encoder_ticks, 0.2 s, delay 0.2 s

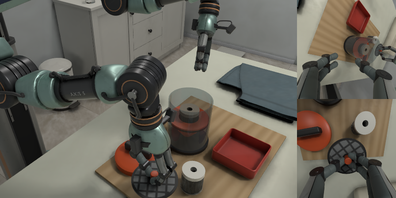R joints 35 9 73 9 -103 18, 607 -303 896, 9 2 -100, 93 -36 7, 5, tips 0 -11 143, 12 12 145, -12 10 145. L joints 49 -7 59 26 -103 103, 644 59 985, 1 -50 -87, 2 -87 50, 42, tips 0 30 145, 12 -29 147, -12 -29 147. Torso joints 757. Base. Camera 720 -687 1372, -25 78 -57, 95 30 0
2443,2150,2879,2150,877,2257,5,0,-11,143,12,12,145,-12,10,145,2604,1969,2722,2345,874,3224,42,0,30,145,12,-29,147,-12,-29,147,757,0,0,2048

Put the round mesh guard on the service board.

2481,2133,2720,2118,942,2316,0,0,10,132,12,-8,136,-12,-7,137,2603,1969,2724,2345,873,3225,42,0,30,146,12,-29,147,-12,-29,147,757,0,0,2048
